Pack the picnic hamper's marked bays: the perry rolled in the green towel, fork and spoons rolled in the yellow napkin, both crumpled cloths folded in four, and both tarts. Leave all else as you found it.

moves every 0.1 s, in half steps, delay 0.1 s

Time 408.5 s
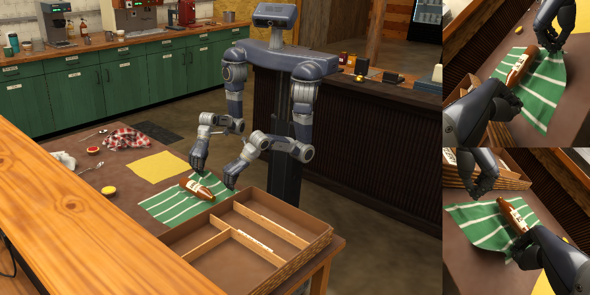C526 R479727652499600498467497406000t515547621i521556626m504556625r488550622l473551609e518708741 L513726619497600499594503535000t513456623i522450625m504449626r487450622l473447609e595708667

hold
Lt501499499i500499500
Lm500501500
Lt501497499
L501500502500498500500t501500500i502494502m500499500r500497500l499498501
L502504506500496500500t501513502i503484503m500490501r500490501l497488503
L505506509500494500500t501528502i502471503m499471503r499474501l499474502
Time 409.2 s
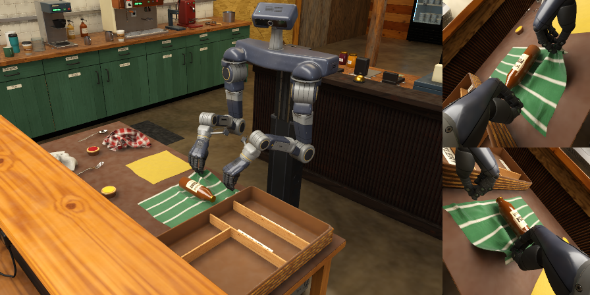C526 R479727652499600498467497406000t515547621i521556626m504556625r488550622l473551609e518708741 L513726618498600499593503536000t512457623i522451625m504448626r487449622l472447609e595708667

L505506509499494498500t501532500i501470500m500471500r500472500l501474500
L503506510499494498500t501521499i500478499m500482498r501480499l501484498
L503506510500494500500i498488497m501492497r501490499l502491498
L503504510500494500500i498495498l501495499
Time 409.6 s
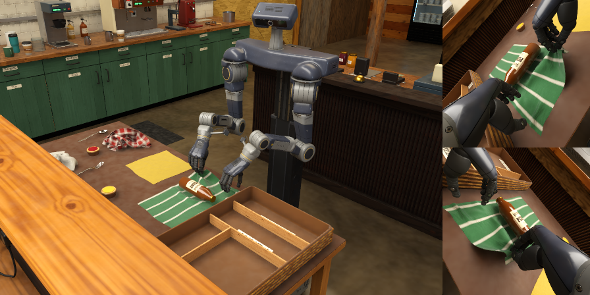C526 R479727652499600498467497406000t515547621i521556626m504556625r488550622l473551609e518708741 L513728620499600499592502540053t514488624i524420628m503419626r487420622l472419611e596708670

L505506509500494500500i498499498
L505506509500494500500
L505506509500494500500t501499500
L502506508500496500500t501499501m500501500
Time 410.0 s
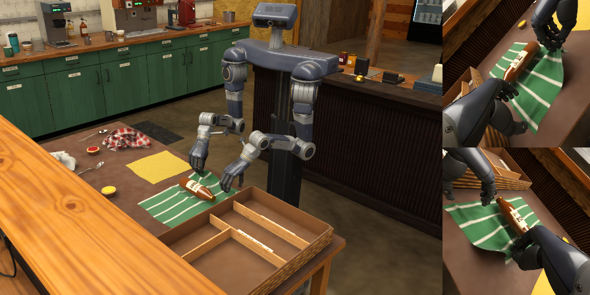C526 R479727652499600498467497406000t515547621i521556626m504556625r488550622l473551609e518708741 L514729622499600499590502544060t514491624i521416625m504416625r487416622l472414610e597707673

L501508504
L501510502
L502512501
L502512501500498500500
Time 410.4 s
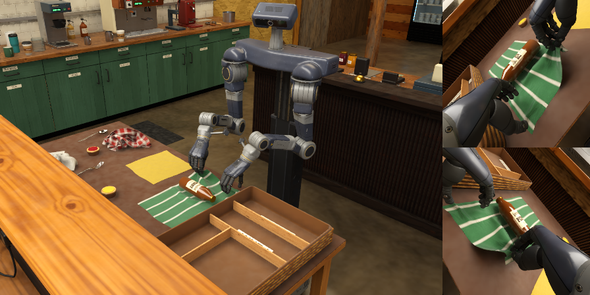C526 R479727652499600498467497406000t515547621i521556626m504556625r488550622l473551609e518708741 L514731623499600499589502546059t515490625i521416625m504417625r487416622l472414610e598707675

L502510501
L501508502500500500500
L501510502
L501510502
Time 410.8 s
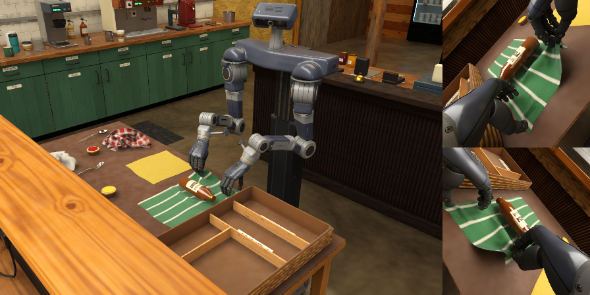C526 R479727652499600498467497406000t515547621i521556626m504556625r488550622l473551609e518708741 L514734623499600499589501546059t515490625i521416625m504417625r487416622l472414610e598706677

L502508501
L502506499
L501506502
L501506502
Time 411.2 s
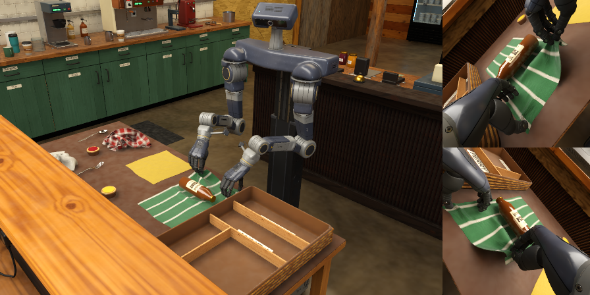C526 R479727652499600498467497406000t515547621i521556626m504556625r488550622l473551609e518708741 L514736623499600499589501546059t515490625i521416625m504417625r487416622l472414610e598706678

L502508501
L502506501
hold
hold
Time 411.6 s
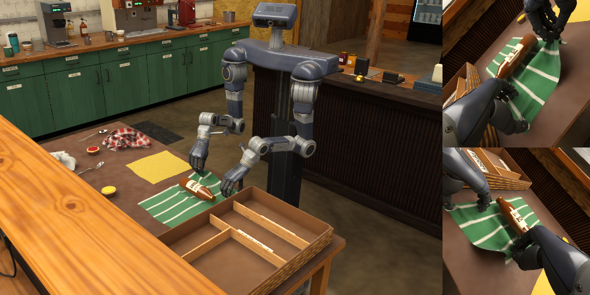C526 R479726652499600498467497406000t515547621i521556626m504556625r488550622l473551609e518708741 L514737623499600499589501546058t515490625i521416625m504417625r487416622l472414610e598706678

L500506500t500494500i500508500m500507500r500508500l500506500
Lt500489500i500512500m500512500r500512500l500511500
L498504501i500512500m500512500r500512500l500510499
L498506499t500489500r500506500l500510499
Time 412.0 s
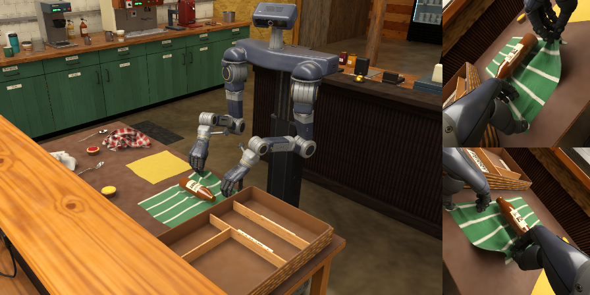C526 R479727652499600498467497406000t515547621i521556626m504556625r488550622l473551609e518708741 L514737623499600500589501546050t515489625i521423625m504423625r487423622l472421610e598706677

L498506499t501489500i500505500m500505500r500505500l500504500
L498506499t501493499m500502500r500506500l500506500
L498506499499500502500t503476494i499513497m500507498r500507500l500506500
L498506499t505462485i499522493m500512496r500507500l500507500
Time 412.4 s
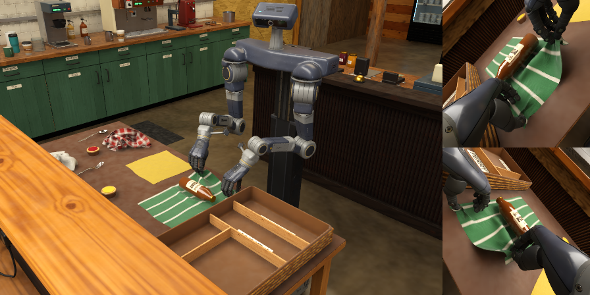C526 R479727652499600498467497406000t515547621i521556626m504556625r488550622l473551609e518708741 L513737622499600499589501546033t514479625i521432625m504432625r487432622l472430609e598707676

L498504501t504467486m500512496l500505500
L498500501t501487495i500509497m500507499r500505500l500505500
L498500501t500495499i500507499m500502501r500505500l500505500
L498500501t500501502i500505500m500501502r500505500l500505500
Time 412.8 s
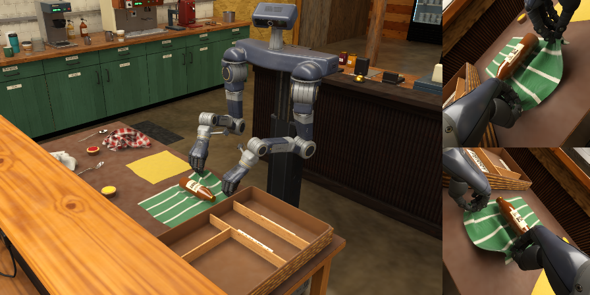C526 R479727652499600498467497406000t515547621i521556626m504556625r488550622l473551609e518708741 L512737622498600499589502546000t517457619i521443623m504443622r487440622l472439609e598707676

Lt499504502i500503500r500504500l500504500
Lt499504502i500502500r500504500l500504500
Lt499504502r500504500l500503500
Lt499505502i500500501m500500501
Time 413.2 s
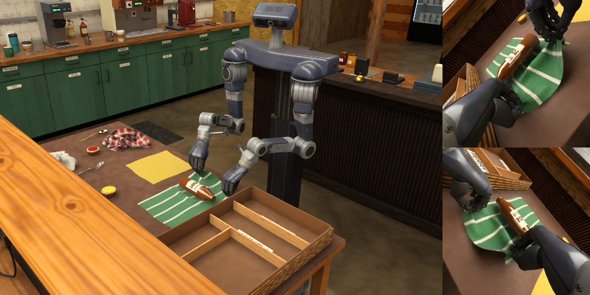C526 R479727652499600498467497406000t515547621i521556626m504556625r488550622l473551609e518708741 L512737622498600499589502546001t516460621i521445624m504444624r487445622l472444609e598707676

Li500499501l501501500
Lt500504501l501501500
Lt500503501r500501499l500502500
Lt501495499i500503499m500502500
Lt502481493i499510496m500506498
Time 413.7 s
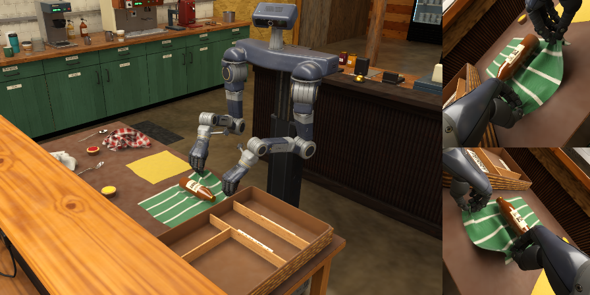C526 R479727652499600498467497406000t515547621i521556626m504556625r488550622l473551609e518708741 L512737622498600499589502546004t515465623i521446624m504445624r487449621l472447609e598707676

Lt504468484i499517492m501509496
Lt505467482i498519491m501509496r500501500l500501500
Li500520491m501508496
Lt506467482i501521491m500509496r500502500l500502500
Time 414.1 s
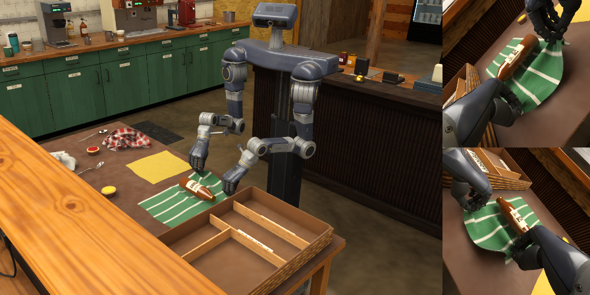C526 R479727652499600498467497406000t515547621i521556626m504556625r488550622l473551609e518708741 L512737622498600499589502546000t515459622i520447624m505448624r487450621l472448609e598707676

Lt506467481i498522490m500510496r500503500l500502500
Lm500511496l501503500
Lt506466480i497523489m501511495
L502504501500500500500t506465480
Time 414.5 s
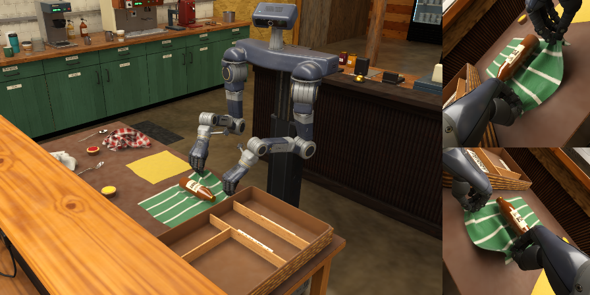C526 R479727652499600498467497406000t515547621i521556626m504556625r488550622l473551609e518708741 L512737622498600499589502546000t514459622i521448625m503450624r487452621l472451609e598707676

L502500501i498524489m503510495
L502486501t506464479m503510495
R500498500500502500500 L501474498i497524488m501511494
R500498500502506499500 L500466494499502498500
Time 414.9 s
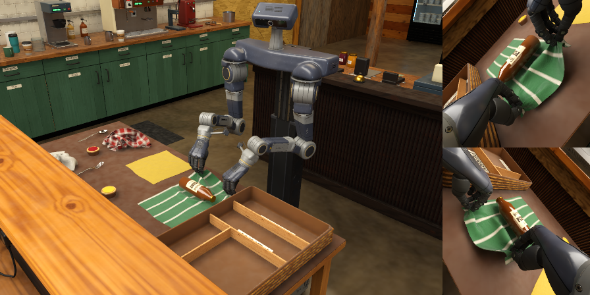C526 R479727652499600498467497406000t515547621i521556626m504556625r488550622l473551609e518708741 L512735621498600499588502547000t515459623i521448626m507450625r487453621l473451609e598707675

R498498501504510499500 L499462490501506498500i497524487
R498496501504510499500 L498462486501506498500
R495492497502510499500 L495464483501504498500m497512494
R484484490e541494442 L487466479i496524488
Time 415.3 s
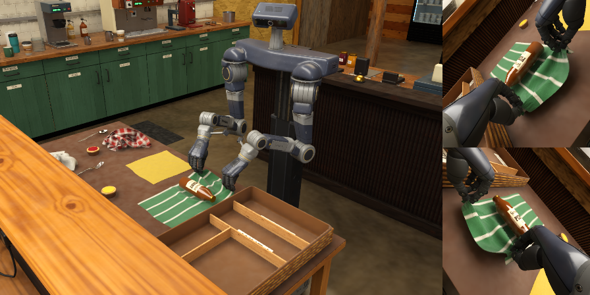C526 R478726652500600500460500408000t515547621i521556626m504556625r488550622l473551609e520708737 L512727619500600500590500543000t516459623i522449626m508450625r487453621l473451609e596708668

R478476482e552488411 L482468474
R477472478e541482408 L479472473t506463479
R475472480e521482425 L482474476i496525487
R486484489 L490484488m501512493
